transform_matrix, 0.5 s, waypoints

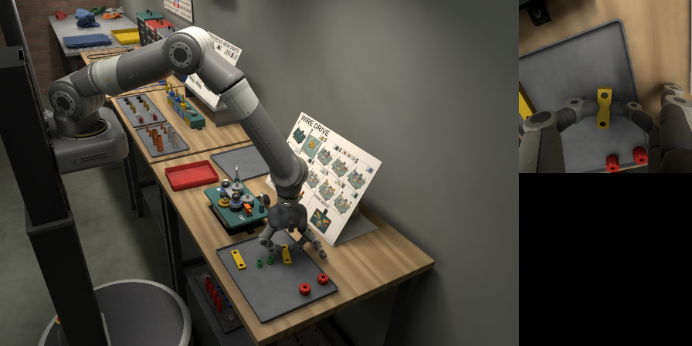R 506 -442 21, 1 0 -100, 94 -35 1, 14, tips 0 -21 159, 30 103 173, 0 16 160, -30 107 171. Base. Camera -6 -1231 863, 40 75 -52, 89 -47 1
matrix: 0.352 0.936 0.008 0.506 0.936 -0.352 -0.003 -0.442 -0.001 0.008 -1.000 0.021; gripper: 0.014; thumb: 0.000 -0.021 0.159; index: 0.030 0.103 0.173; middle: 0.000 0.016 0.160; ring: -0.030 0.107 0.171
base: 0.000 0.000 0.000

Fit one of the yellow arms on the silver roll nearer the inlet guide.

matrix: 0.366 0.930 0.011 0.478 0.930 -0.366 -0.005 -0.372 0.000 0.012 -1.000 0.091; gripper: 0.000; thumb: 0.000 -0.010 0.153; index: 0.030 0.109 0.169; middle: 0.000 -0.001 0.151; ring: -0.030 0.100 0.175
